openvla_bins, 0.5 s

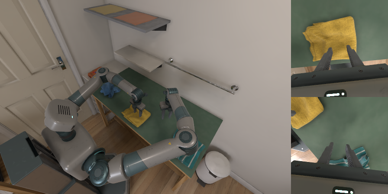R 164 160 1038, -4 71 70, 98 -10 16, 45. L -67 142 1119, -3 62 78, 74 54 -40, 52. Base. Camera 995, 2 -68 -73

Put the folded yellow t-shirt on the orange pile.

172 156 99 137 95 87 89 164 146 122 123 120 133 104 128 128 128
